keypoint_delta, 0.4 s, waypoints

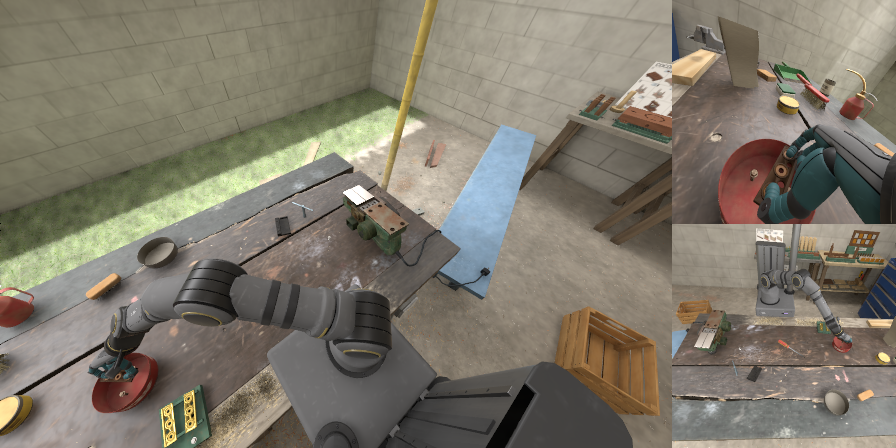R -553 690 49, 2 90 -43, -100 1 -2, 27, tips 15 13 91, 13 66 92, 5 38 52. Base. Head -38 52. Camera 1559, 0 78 62, 100 0 0

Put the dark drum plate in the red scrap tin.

R494503496483500500514499501t500506499i501494498m500500500 B500500500 E500500
